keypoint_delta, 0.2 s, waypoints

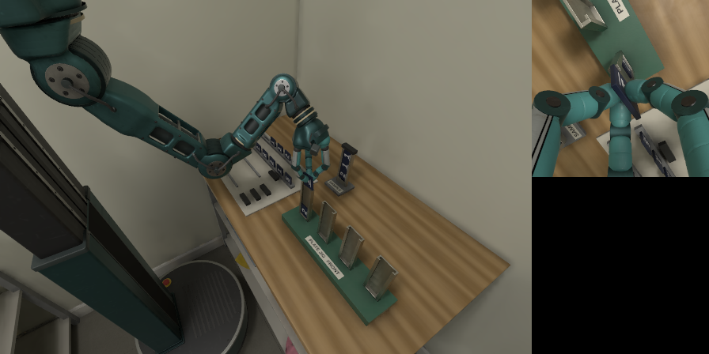R 98 487 508, 2 97 -23, -85 14 51, 2, tips 0 -8 151, 11 6 153, -6 3 151. Base. Camera 1551, -3 69 72, 100 5 0

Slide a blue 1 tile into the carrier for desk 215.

R503502503492504512499502508t500507496i485492491m512494492 B500500500
